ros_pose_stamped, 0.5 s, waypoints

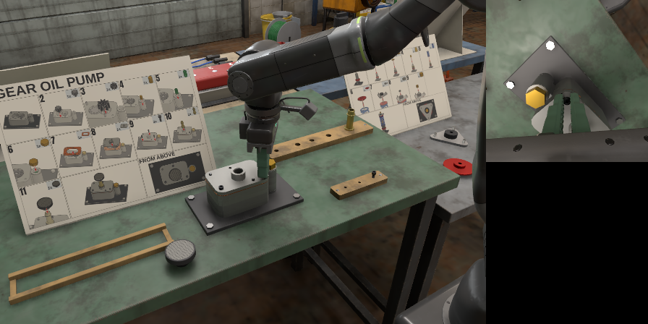R 475 220 931, 0 0 -100, -77 64 0, 9. Camera -122 593 1401, 74 -40 -54, -49 -87 -3
pose: {position: {x: 0.4755, y: 0.2203, z: 0.9310}, orientation: {x: -0.422, y: 0.906, z: -0.002, w: 0.000}}
gripper: {position: 0.0087}

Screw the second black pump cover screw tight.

pose: {position: {x: 0.4753, y: 0.2208, z: 0.9314}, orientation: {x: -0.422, y: 0.906, z: -0.002, w: 0.000}}
gripper: {position: 0.0202}
